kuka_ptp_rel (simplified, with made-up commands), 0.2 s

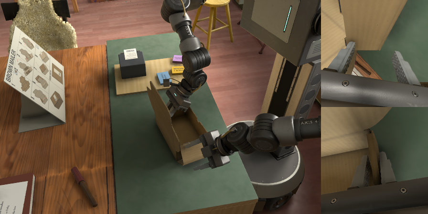R joints 87 -6 -120 88 -64 -39 7, 570 -4 793, 62 -2 -78, -4 -100 0, 18. L joints 82 54 -109 101 -21 -7 -43, 588 258 839, 50 -50 -71, 4 83 -56, 68. Torso joints 688. Base. Camera 925 799 1670, -28 -67 -69, -91 42 -4

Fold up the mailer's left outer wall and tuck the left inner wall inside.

R: PTP_REL {A1 0.01, A2 -0.04, A3 0.00, A4 -0.01, A5 -0.05, A6 0.01, A7 0.04}
R: GRIP(18.1)
L: PTP_REL {A1 0.73, A2 -1.40, A3 -1.00, A4 2.62, A5 0.59, A6 -5.15, A7 1.34}
L: GRIP(68.4)
